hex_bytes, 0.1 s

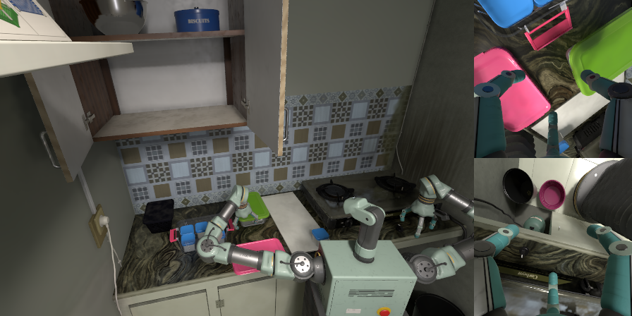R 837 850 927, 0 100 0, -100 0 4, 118, tips 0 -67 147, 58 34 146, -58 34 146. L 4 867 1042, 8 93 35, -26 -32 91, 98, tips 0 57 147, 49 -29 147, -50 -29 146. Base. Camera 1864, -2 43 90, 100 4 0

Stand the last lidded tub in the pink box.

8008008008008008002C28008008008008008008008008006E47A28167FF81F80B4E2800800800800800800800800800800800800
